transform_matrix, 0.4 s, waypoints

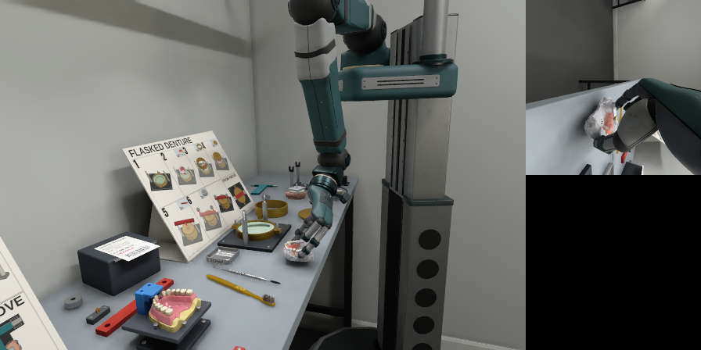R 274 326 37, 61 9 -79, -15 99 0, 36, tips 15 12 124, 15 81 125, 7 44 63. Base. Camera 314 1044 364, 5 -97 -22, -100 -4 -4
matrix: -0.776 -0.152 0.611 0.274 -0.121 0.988 0.092 0.326 -0.618 -0.002 -0.786 0.037; gripper: 0.036; thumb: 0.015 0.012 0.124; index: 0.015 0.081 0.125; middle: 0.007 0.044 0.063
base: 0.000 0.000 0.000

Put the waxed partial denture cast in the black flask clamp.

matrix: -0.773 -0.151 0.616 0.276 -0.118 0.989 0.093 0.325 -0.623 -0.001 -0.782 0.060; gripper: 0.021; thumb: 0.016 0.026 0.123; index: 0.016 0.067 0.124; middle: 0.007 0.045 0.063
